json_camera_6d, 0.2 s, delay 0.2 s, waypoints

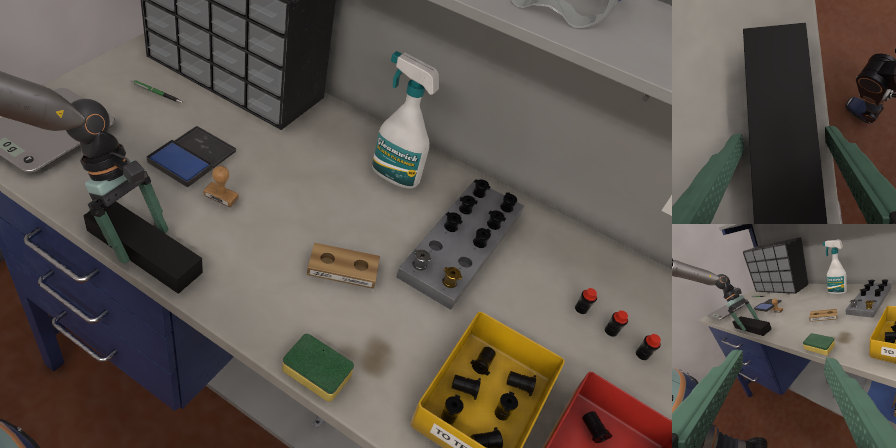R -39 307 590, -16 -51 85, 91 26 33, 80. L -332 28 1151, 22 82 53, -56 55 -61, 80. Camera 917, 11 -68 -72
{"right": {"position": [-0.039, 0.307, 0.590], "rotation": [0.388, -0.820, -0.420, 0.908, 0.260, 0.329], "gripper": 0.080}, "left": {"position": [-0.332, 0.028, 1.151], "rotation": [0.795, 0.163, -0.585, -0.565, 0.552, -0.613], "gripper": 0.080}}

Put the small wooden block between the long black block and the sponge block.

{"right": {"position": [-0.039, 0.307, 0.590], "rotation": [0.388, -0.820, -0.420, 0.908, 0.260, 0.329], "gripper": 0.080}, "left": {"position": [-0.320, 0.023, 1.131], "rotation": [0.799, 0.152, -0.582, -0.557, 0.554, -0.619], "gripper": 0.080}}
